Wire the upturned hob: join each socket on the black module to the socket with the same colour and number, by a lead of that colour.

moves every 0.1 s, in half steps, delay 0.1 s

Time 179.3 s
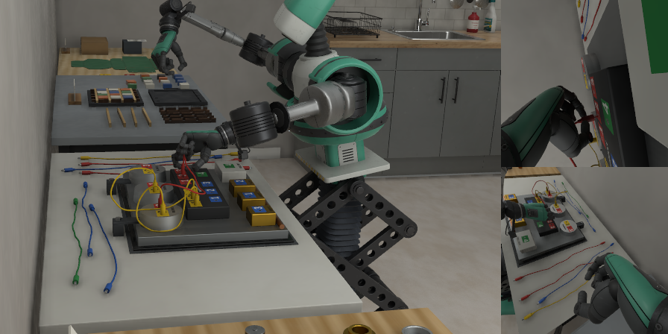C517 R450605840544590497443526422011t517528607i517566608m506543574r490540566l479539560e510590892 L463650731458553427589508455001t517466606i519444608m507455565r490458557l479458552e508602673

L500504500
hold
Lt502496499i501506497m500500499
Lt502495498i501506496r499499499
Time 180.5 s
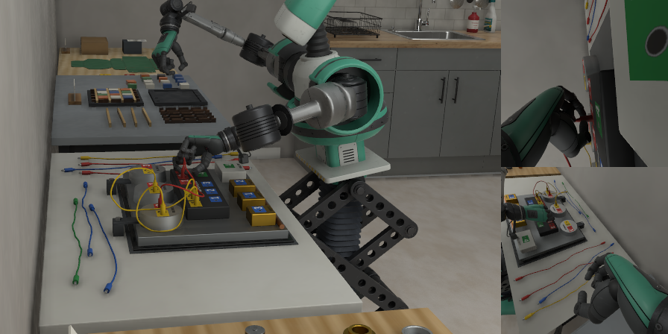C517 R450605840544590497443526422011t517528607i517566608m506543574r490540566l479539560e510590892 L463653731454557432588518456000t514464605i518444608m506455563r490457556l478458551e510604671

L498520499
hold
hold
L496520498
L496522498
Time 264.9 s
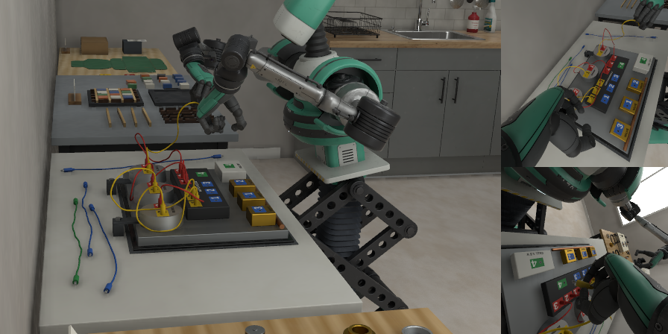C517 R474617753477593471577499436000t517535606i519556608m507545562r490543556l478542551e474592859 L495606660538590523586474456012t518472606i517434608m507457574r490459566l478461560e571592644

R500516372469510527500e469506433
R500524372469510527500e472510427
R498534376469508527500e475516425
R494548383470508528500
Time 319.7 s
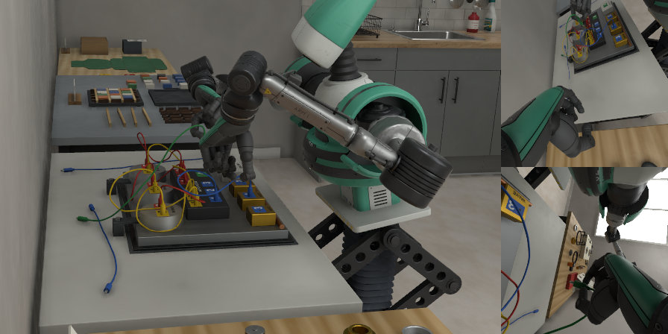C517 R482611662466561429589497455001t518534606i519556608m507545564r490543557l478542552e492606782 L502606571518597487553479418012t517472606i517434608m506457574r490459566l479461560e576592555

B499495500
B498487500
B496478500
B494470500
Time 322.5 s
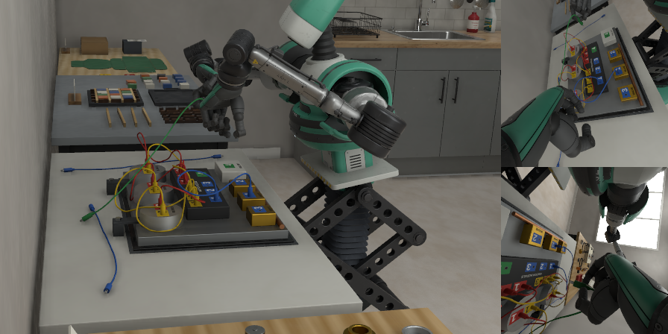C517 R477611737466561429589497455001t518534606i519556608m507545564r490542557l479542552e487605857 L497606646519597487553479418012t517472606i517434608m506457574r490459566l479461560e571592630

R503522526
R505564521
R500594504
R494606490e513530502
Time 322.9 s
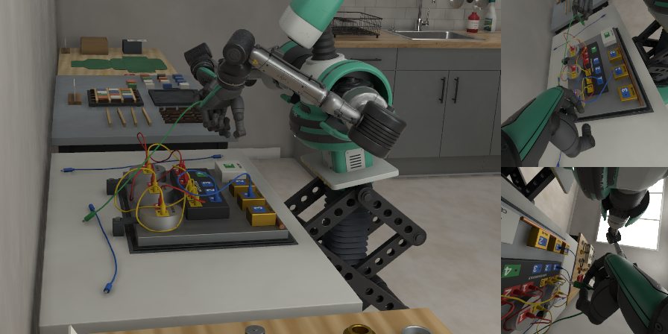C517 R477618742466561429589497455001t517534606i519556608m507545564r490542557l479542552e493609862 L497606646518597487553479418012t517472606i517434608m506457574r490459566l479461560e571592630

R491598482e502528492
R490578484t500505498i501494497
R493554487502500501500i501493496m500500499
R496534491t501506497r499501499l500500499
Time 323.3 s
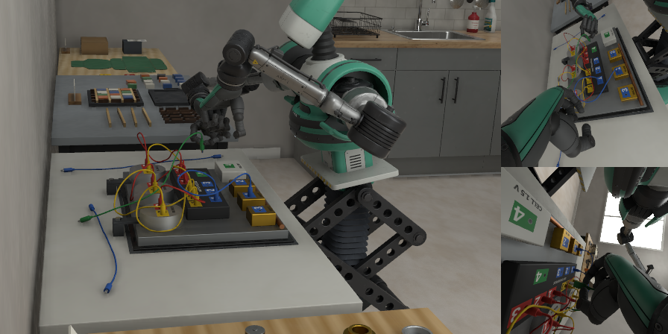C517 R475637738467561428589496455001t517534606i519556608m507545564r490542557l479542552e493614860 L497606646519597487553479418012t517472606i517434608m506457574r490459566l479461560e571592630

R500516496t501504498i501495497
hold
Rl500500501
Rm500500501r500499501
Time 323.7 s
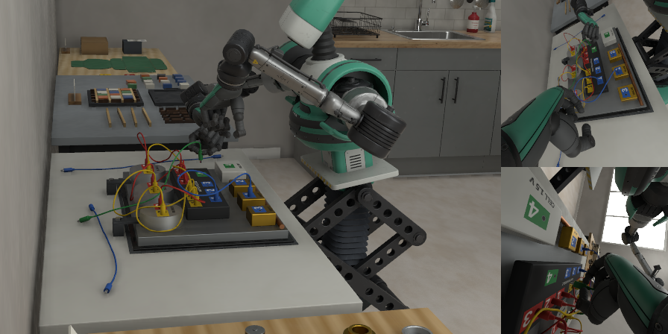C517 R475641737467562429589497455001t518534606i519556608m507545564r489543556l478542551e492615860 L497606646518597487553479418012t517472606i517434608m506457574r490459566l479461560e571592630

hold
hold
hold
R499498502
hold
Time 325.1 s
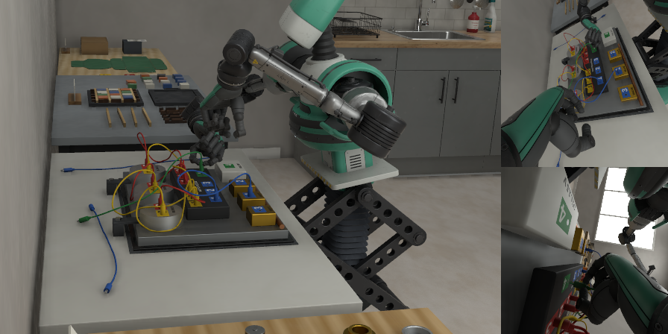C517 R476649737467554423589491456001t518534606i519556608m507545564r490542557l478542552e497620862 L497606646518597487553479418012t517472606i517434608m506457574r490459566l479461560e571592630

R500508500
Rt500504498
Rt500505498i501494497m500500499
Rt501506497i502493496r500501499l501500499
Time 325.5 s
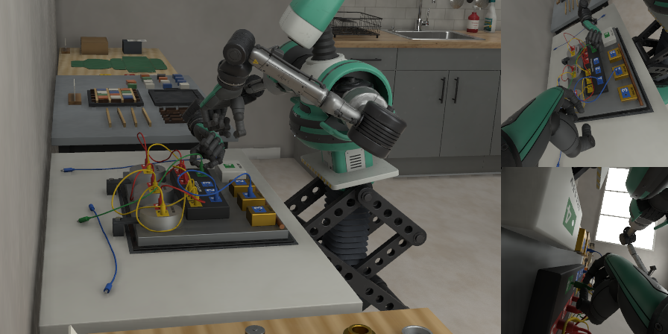C517 R476650737467554423589491456001t517534606i519556608m507545564r490542557l478542552e497621862 L497606646518597487553479418012t517472606i517434608m506457574r490459566l479461560e571592630

Rt501507497i502492496
Rt501508497m500500499
Rt501508496i501490494r500500499
hold
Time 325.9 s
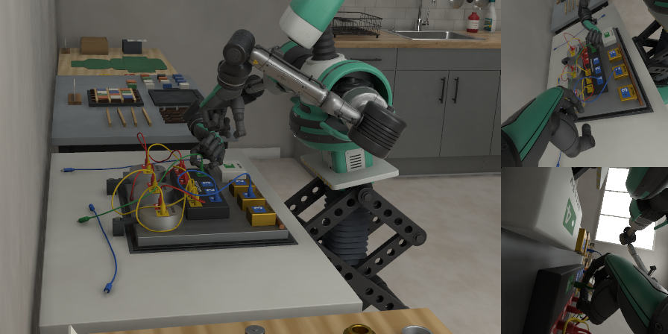C517 R476650737467554423589491456001t517535606i520556608m507545563r490543556l478542551e497621862 L497606646518597487553479418012t517472606i517434608m506457574r490459566l479461560e571592630

Rt502508496
R500502500
Rt502511495i502488493
R501508503500500496500t503519489i504481487m500500501r500500501l500500501
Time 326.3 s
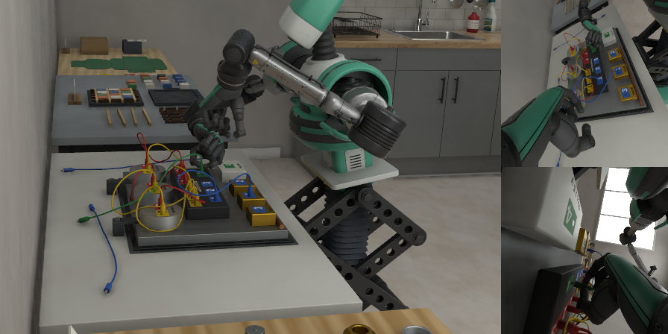C517 R476650737467554423589491456001t517535606i519556608m507545563r490543556l478542551e497621862 L497606646518597487553479418012t517472606i517434608m506457574r490459566l479461560e571592630

R501514503500500491500t505526482i506475479
R498520504501500489500t506527481i504475478
R498520504501500489500i506474477r500500499
R501522503502498487500m500500499l500500499
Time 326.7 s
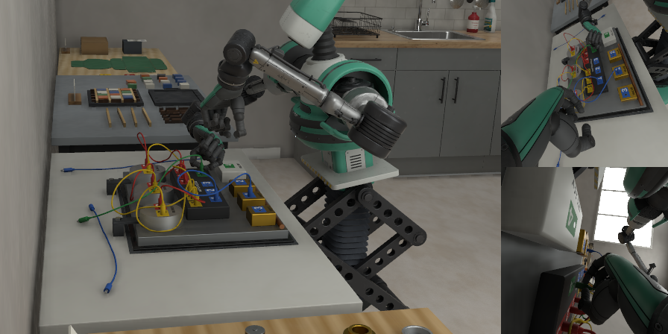C517 R476651738470556423588486455000t514536605i518556609m507545564r490543557l478542552e498622861 L497606646518597487553479418012t517472606i517434608m506457574r490459566l479461560e571592630

R502522501502498487500
R502520501502500492500
R500518500
hold
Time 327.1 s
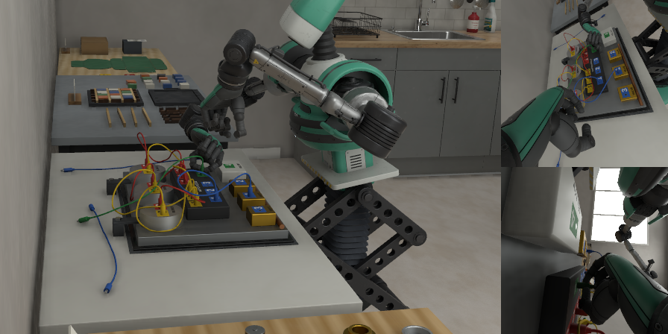C517 R477653738473558423588481456000t514537605i518557609m507545563r490543556l478542551e498623861 L498606646518597487553479418012t517472606i517434608m506457574r490459566l479461560e571592630

hold
R500520500
R500522500
R500510500e498496499
R501498498500500500500t506519488i505478484e497492501
R501496498t502507497i502491496
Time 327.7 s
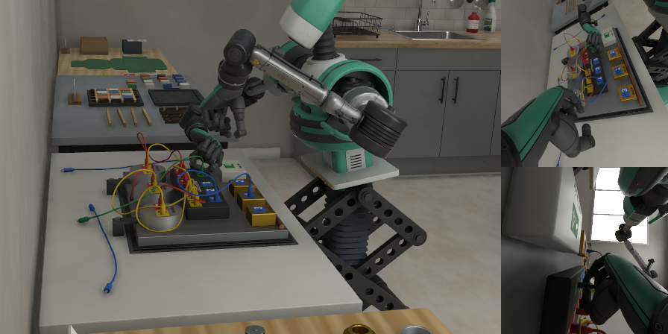C517 R477653738474558423588481456000t513537604i518557609m507545563r490543556l478542551e497622861 L498606646518597487553479418012t517472606i517434608m506457574r490459566l479461560e572592630

Rt499500500i500501500
Rt499499499
Rt499498499i499503500
Rt500497500
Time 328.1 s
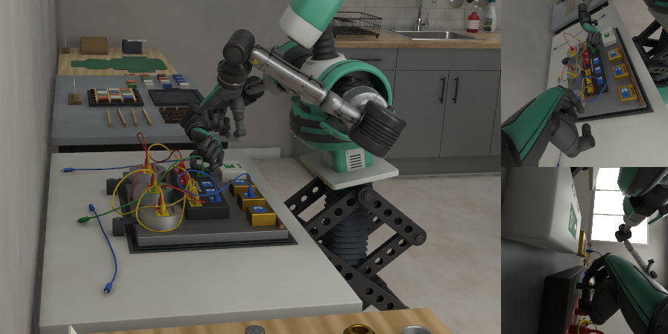C517 R477653738473558423588481456001t513536605i518558609m507545563r490543556l478542551e497622861 L497606646518597487553479418012t517472606i517434608m506457574r490459566l479461560e572592630

Rt500494502i499507500m500500502r500499501l500499501
Rt502493502i499508499m500499506r500497503
Rt503496501i499505499r500498506l501498505
Rt503498500m500500506r500499504l501499504
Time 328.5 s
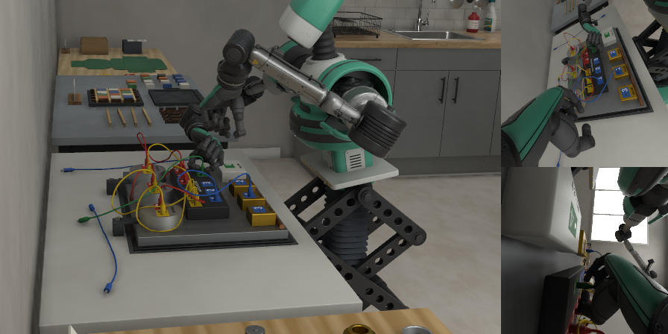C517 R477653738473558423588481456011t514529606i517566609m507544566r490541558l478541552e497622861 L497606646518597487553479418012t517472606i517434608m506457574r490459566l479461560e572592630

R501498503t502500500m500500506r500500503
R503492508r500500502l501500504
R510484516t501500500r500500502l501499504 L499498502
R517468529r500500502l501499503 L489490508
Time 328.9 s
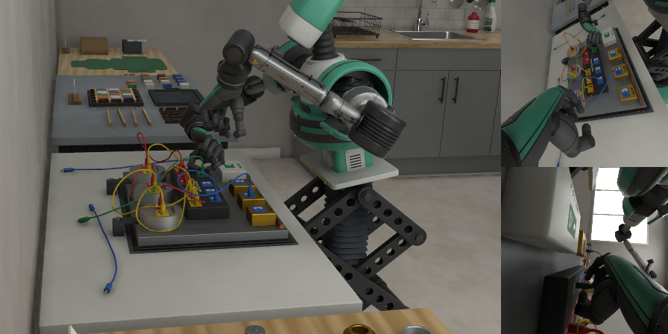C517 R477651739473558423588481456011t516528606i517566608m507544573r490540562l479539557e498620862 L497606646519597487553479418012t517472606i517434608m506457574r490459566l479461560e571592630

R520450539501502498500m499500501r500500502l500500502 L475482519
R520436539508508497500r500500502 L445482537501494498500
R517424533517516497500i500499499r500500502 L419484553504484497500
R509412522522522496500 L402490565508470497500
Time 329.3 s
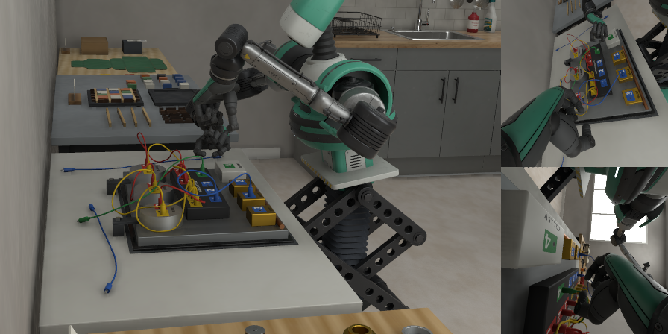C517 R481640747471561427585482451011t517528606i517566608m506544574r490540565l479539560e503610870 L489603652520597489556479420012t517472606i517434608m506457574r490459566l479461560e558593631

R501404516527526491500 L395494570511458496500
R491400527530532489500 L392500571513452496500
R483400543532536485500 L392504571515450497500
R475408563532540481500 L392510571514450498500e434498529
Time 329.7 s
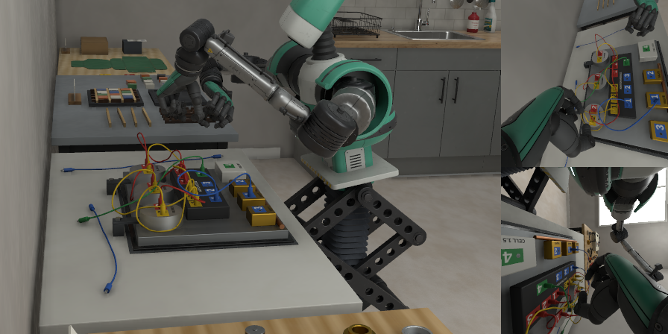C517 R479621753461577449572491431011t517528606i517566607m506544574r490540566l479539560e501600871 L467602667525597503577483438012t517472606i517434608m506457574r490459566l479461560e540594636

R467420582531542478500e504458506 L394514572513450500500e442496531
R460438596532544476500e514464512 L395520570514450503500
R456452603531544473500e513474509 L395524570516450504500
R454466609529544470500e515482510 L396534568516450504500
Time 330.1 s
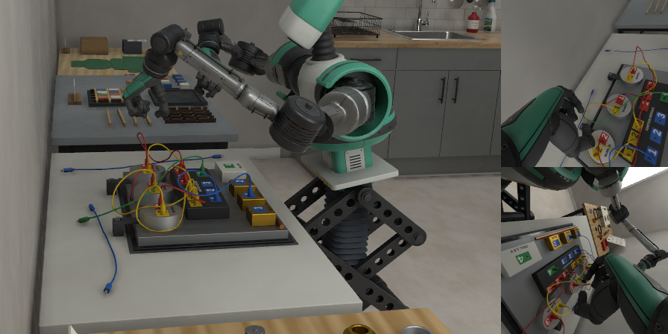C517 R472606772463591482546501411011t517528606i517566607m506544574r490540566l479539560e503593873 L444605682521595522594487468011t517472606i517434608m506457574r490459566l479461560e527594644

R452478612526546466500 L399544567515450505500
R451486614524548465500 L402554565514450507500
R450494616523548464500 L408564561513452509500
R448502615518548464500 L416576556513452509500
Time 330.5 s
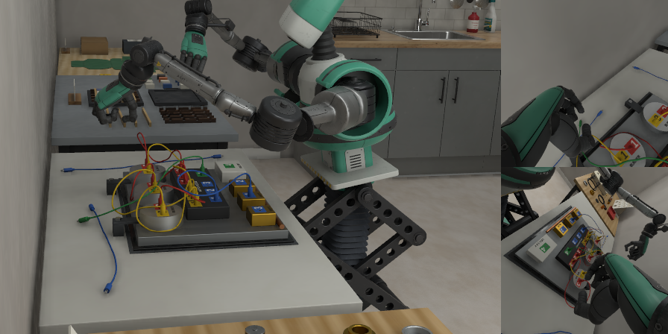C517 R462601797484598509515511402011t517528606i517566607m506544574r490540566l479539560e506591874 L422615697508593537600491502011t517472606i517434608m506457574r490459566l479461560e517597653

R449508613515546465500 L422588552513450509500
R457514602511534474500 L433600544512450511500
R466520586506518483500 L445610537510450512500
R476522557504508493500 L459620528509452513500
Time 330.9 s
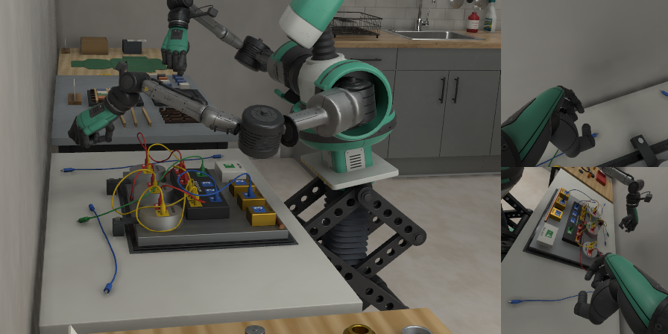C517 R454602820509598518490519402011t517528606i517566607m506544574r490540566l479539560e508591875 L406634708488589544593495535011t517472606i517434608m506457574r490459566l479461560e511606661

R486520531 L469622520507458513500e494556530
R494514512 L483614512506470510500e498550526
R498506504 L491598504504480506500e502542523
L496568503503490504500
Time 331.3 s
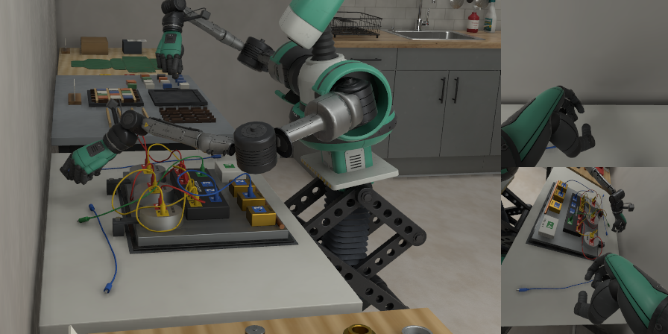C517 R451606826511597519489521403011t517528606i517566607m506544574r490540566l479539560e510592876 L400658712470585543581499558011t517472606i517434608m506457574r490459566l479461560e510617667

L500544500501494503500
L501520498
L501508498
hold
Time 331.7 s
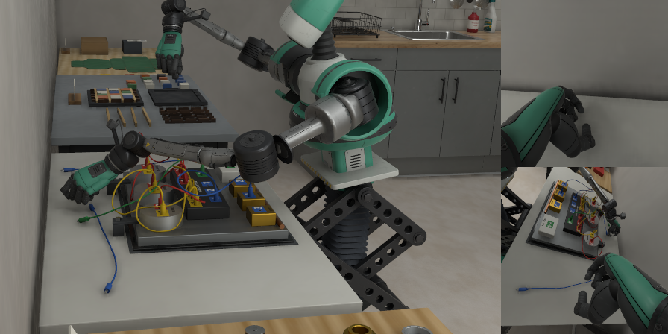C517 R451606826511597519489521403011t517528606i517566607m506544574r490540566l479539560e510592876 L399666712467585542579500561011t517472606i517434608m506457574r490459566l479461560e511620668

hold
L500482500
L500462500
L500430500
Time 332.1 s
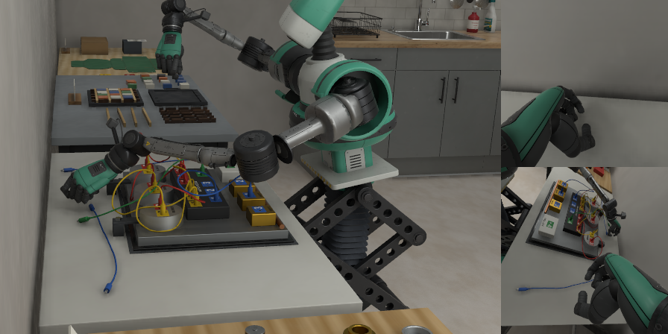C517 R451606826511597519489521403011t517528606i517566607m506544574r490540566l479539560e510592876 L399663712467585542579500562011t517472606i517434608m506457574r490459566l479461560e511619668

L501406498e491460487
L498384499e488448489
L496376498e487444495
L494372495e486444502
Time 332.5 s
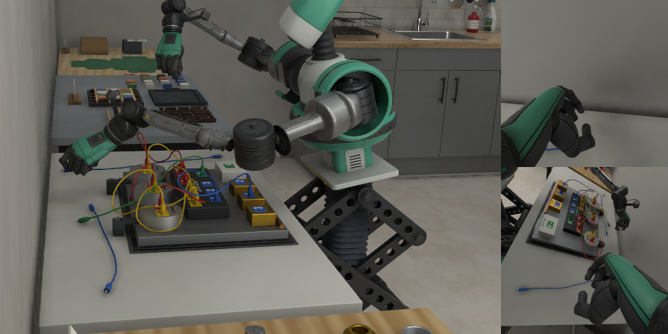C517 R451606826511597519489521403011t517528606i517566607m506544574r490540566l479539560e510592876 L399640711467585542579500562011t517472606i517434608m506457574r490459566l479461560e509609666

L490372493e482442509
L482376486e480440517
L472384479
L462416469
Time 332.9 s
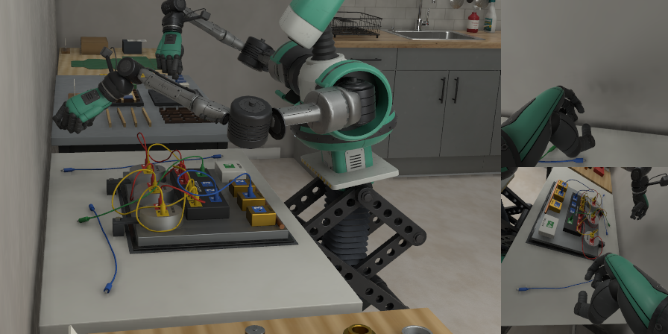C517 R451606826511597520489521403011t517528606i517566607m506544574r490540566l479539560e510592876 L395614708467585542579500562011t517472606i517434608m506457574r490459566l479461560e505596669

L455456466
L464494473500500500500
L480514486
L494516495
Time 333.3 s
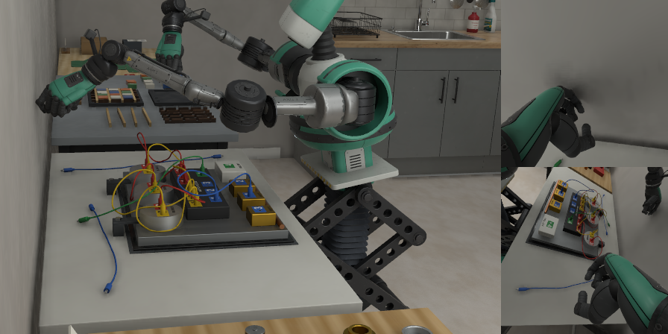C517 R451606826511597520489521403011t517528606i517566607m506544574r490540566l479539560e510592876 L387610703468585542579499561011t517472606i517434608m506457574r490459566l479461560e502592675

hold
hold
hold
hold
L506488492
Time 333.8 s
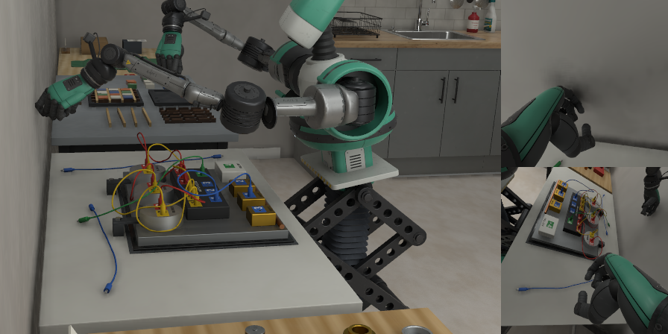C517 R451606826511597519489521403011t517528606i517566607m506544574r490540566l479539560e510592876 L387611703467585542579500562011t517472606i517434608m506457574r490459566l479461560e502593675

L516478481498500499500
L540480460496496498500
L562496440494490495500
L570530428489484490500e544514426
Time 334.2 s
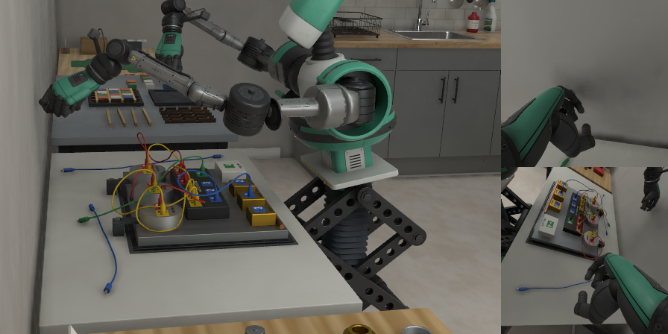C517 R451606826511597519489521403011t517528606i517566607m506544574r490540566l479539560e510592876 L395608695467586538576500564011t517472606i517434608m506457574r490459566l479461560e507594666

L567564433487480487500e543520437
L554596447486478484500e535532457
L540610460488478485500e521534477
L528620472488478483500e510536494
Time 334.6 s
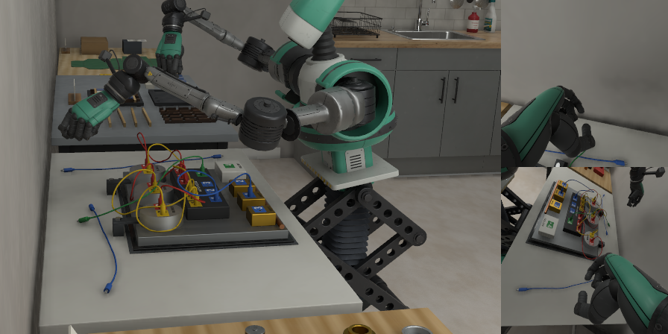C517 R451606826511597519489521403011t517528606i517566607m506544574r490540566l479539560e510592876 L407625683471592525566500575011t517472606i517434608m506457574r490459566l479461560e514599656

L522624480488478483500e498536508
L513624488488478483500e489536521
L508620493489480486500e486536529
L504606496492486489500
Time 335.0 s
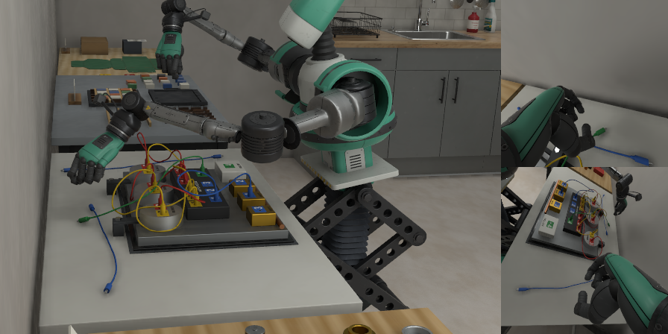C517 R451606826511597520489521403011t517528606i517566607m506544574r490540566l479539560e510592876 L411652679479597513553500585011t517472606i517434608m506457574r490459566l479461560e513607659

L504588497495490493500
L503562499
L502538501
L500516500
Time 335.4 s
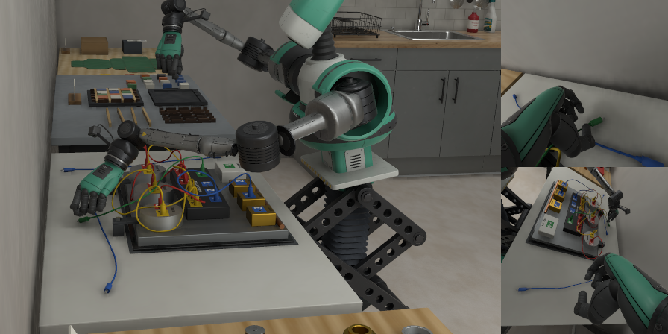C517 R451606826511597519489521403011t517528606i517566607m506544574r490540566l479539560e510592876 L411666679482598510549500587011t517472606i517434608m506457574r490459566l479461560e512613663

L500506500
hold
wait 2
L499502502500502500500
L497504505500504500500
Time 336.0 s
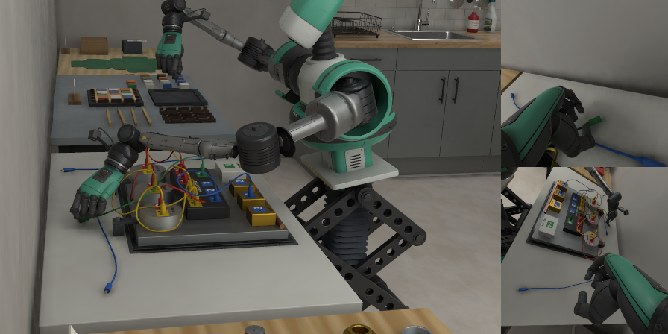C517 R451606826511597519489521403011t517528606i517566607m506544574r490540566l479539560e510592876 L411667679482598510550500587011t517472606i517434608m506457574r490459566l479461560e512613663

L496504507500506500500
L495504506500506500500
L496504504500506500500
L496504504500506500500
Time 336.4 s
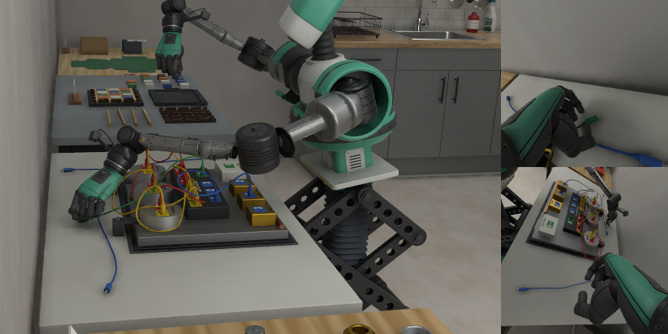C517 R451606826511597519489521403011t517528606i517566607m506544574r490540566l479539560e510592876 L410669680483598511554500584011t517472606i517434608m506457574r490459566l479461560e511614664

L497506501
L499510502
L500510500
L500510500
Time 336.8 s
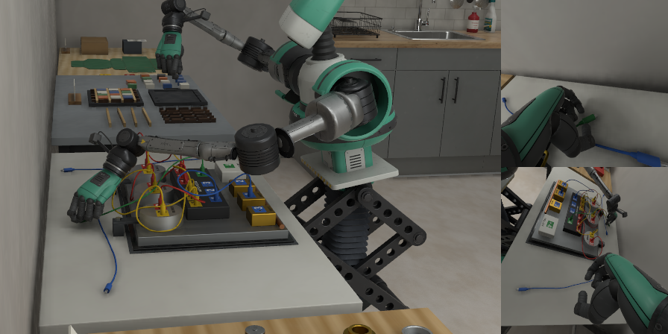C517 R451606826511597519489521403011t517528606i517566607m506544574r490540566l479539560e510592876 L410670680483598511555500584011t517472606i517434608m506457574r490459566l479461560e511614664

L501510498
L503510499
L500510500
L500512500
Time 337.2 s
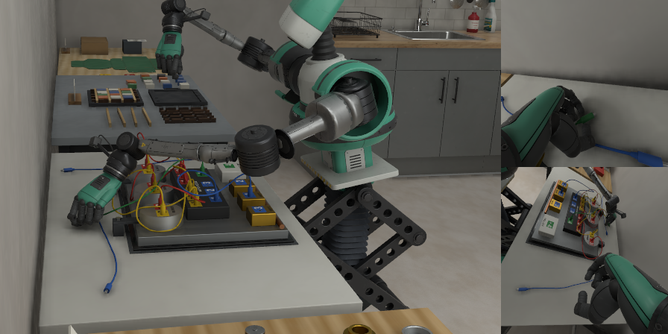C517 R451606826511597519489521403011t517528606i517566607m506544574r490540566l479539560e510592876 L410673680483598511555500584011t517472606i517434608m506457574r490459566l479461560e511615665

L500512500
L500500500
Lt500500501
hold
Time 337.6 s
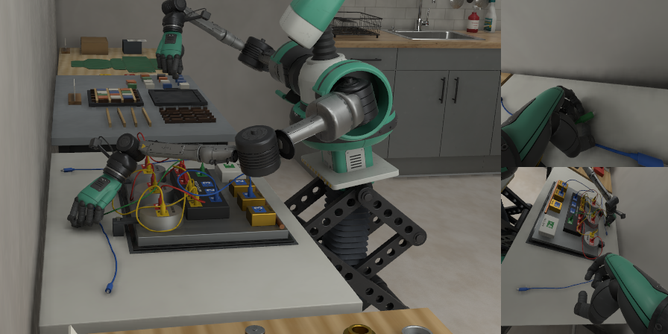C517 R451606826511597519489521403011t517528606i517566607m506544574r490540566l479539560e510592876 L410673680483598511555500584011t517471606i517434608m506457574r490459566l479461560e511616665

hold
hold
L500500500t500501501
hold
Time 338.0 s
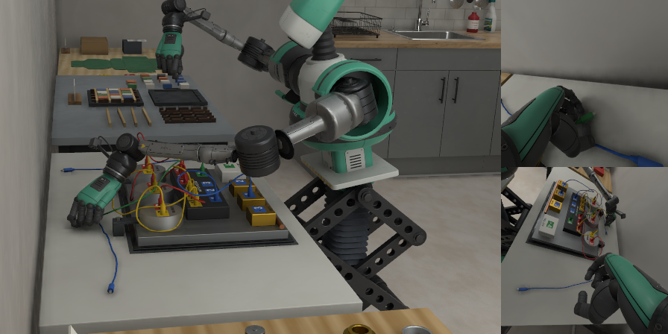C517 R451606826511597519489521403011t517528606i517566607m506544574r490540566l479539560e510592876 L410673680483598511555500584011t517471606i517434608m506457574r490459566l479461560e511616665

hold
L502502501t500498500i500503500
Lt500495500i501505500
Li501505500
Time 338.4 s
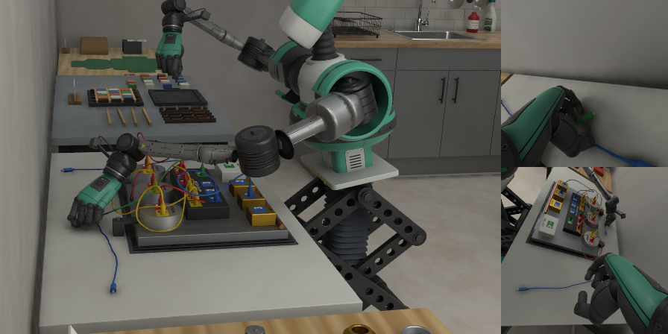C517 R451606826511597519489521403011t517528606i517566607m506544574r490540566l479539560e510592876 L410673681483598512555500584009t517470606i518436608m506457574r490459566l479461560e511616665

Li501505500
Li500505500
Lt500498500i500505500
Lt500498500i500505500
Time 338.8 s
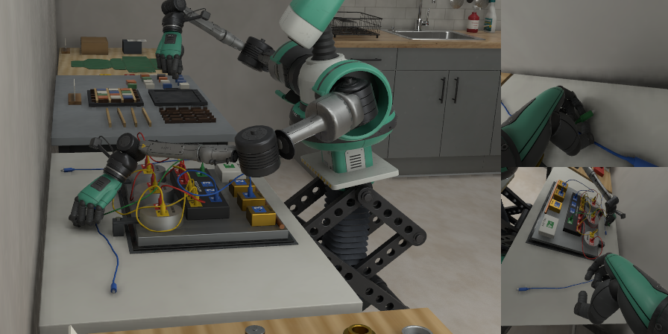C517 R451606826511597519489521403011t517528606i517566607m506544574r490540566l479539560e510592876 L410673681483598512555500584003t518467606i518442608m506457574r490459566l479461560e511616665

Li501505500
Lt500499499i500502499
Lt500495498i501505497m500500498r500500498l500500498
Lt501491496i502508495m500500497r500500497
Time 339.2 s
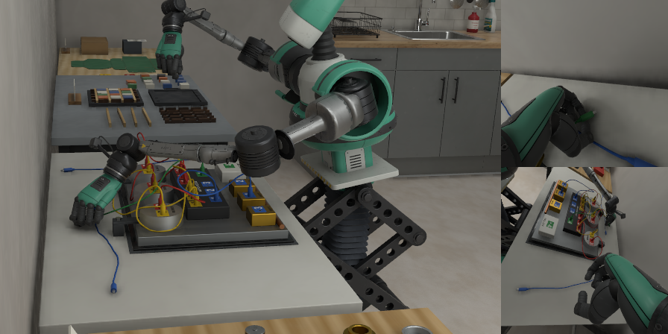C517 R451606826511597519489521403011t517528606i517566607m506544574r490540566l479539560e510592876 L410673680483598511555500584001t518466606i519445608m506456573r490459566l479461559e511616665

Lm500500497l501500497
Lt501494498i501505498m500500497r500500497
Lt500499500i499501501m500500497r500500497l501499497
Lt499502502i498499503m500500504r500500503l500500503
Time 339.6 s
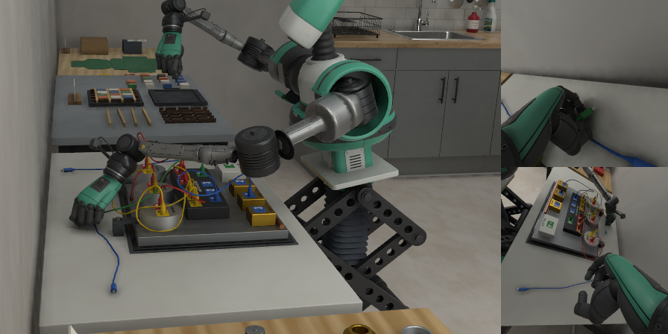C517 R451606826511597519489521403011t517528606i517566607m506544574r490540566l479539560e510592876 L410673680483598511555500584000t518461605i520449606m506456569r491459562l479461556e511616665

Lt499498502i499502501
Lt499497501i500503500
Lt500496501
Lt500501500i499495500
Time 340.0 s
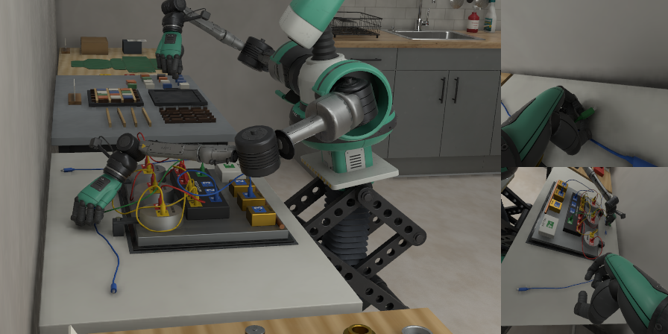C517 R451606826511597519489521403011t517528606i517566607m506544574r490540566l479539560e510592876 L410673681483598511555500584000t517461607i519449608m506457574r491459566l479461560e511616665

Lt501508500i499489500
Lt500512500i498488500
Lt500513500i499491500
Lt500510500i499494500
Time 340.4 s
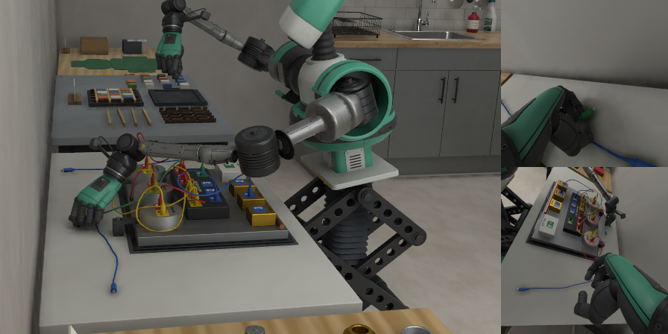C517 R451606826511597519489521403011t517528606i517566607m506544574r490540566l479539560e510592876 L410673680483598511555500584008t518470606i518438608m506456574r491459566l479461560e511616665

hold
Lt500502501
L500498500t499500500i500502499
Lt500496499i501505498m500500498r500500498l500500498
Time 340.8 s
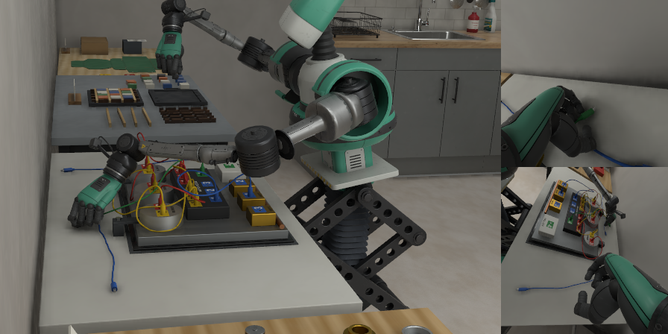C517 R451606826511597519489521403011t517528606i517566607m506544574r490540566l479539560e510592876 L410673680483598512555500584014t518474606i518435607m506456574r491459566l479461560e511616665

L500498500t500493498i501508497m500500497r500500497l500500497
Lt500492498i501507497m500500497l501500497
Lt500500501i500497502m500500502r500500502l500500502
Lt500501502i499494503m500500502r499500502l500500502
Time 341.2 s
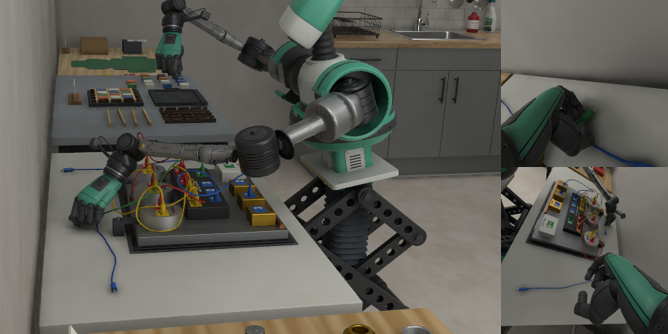C517 R451606826511597519489521403011t517528606i517566607m506544574r490540566l479539560e510592876 L410673680483598511555500584004t518468604i519442605m506457572r491460564l479461557e511616665

hold
Lm500500501r500500501l500500501
hold
L498498499500494500500
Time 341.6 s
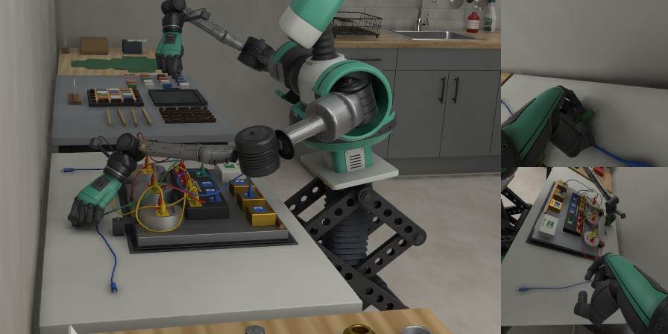C517 R451606826511597519489521403011t517528606i517566607m506544574r490540566l479539560e510592876 L410673680483598511555500584008t518470606i518436608m506457574r490460566l479461560e511616665

L496496500501484503500
L495496502503478504500
L495496502503476504500
L496496500501480503500
